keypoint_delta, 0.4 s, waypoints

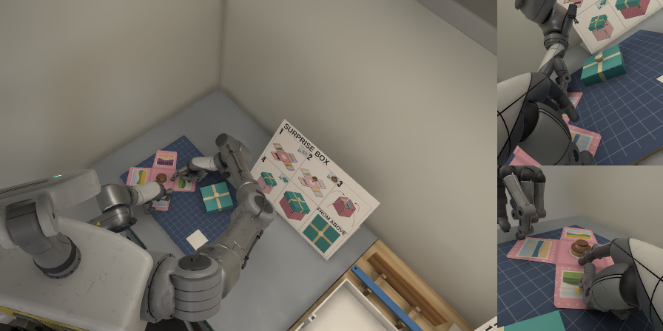R -71 1393 726, -30 88 -37, -92 -15 37, 0, tips 27 86 102, 32 119 131, 5 43 71, -11 40 63. L -166 1350 620, 19 98 5, -74 18 -65, 27, tips 15 -21 122, 17 -80 124, 7 -47 81, -11 -44 71. Base. Camera 1393, 9 86 51, 99 -10 0

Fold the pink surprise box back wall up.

R500502501501500500501500500t500500501i499499501m500500499r500500500 L508530510487500493496502498t500500500i500500500m500500500r500501500 B500500500
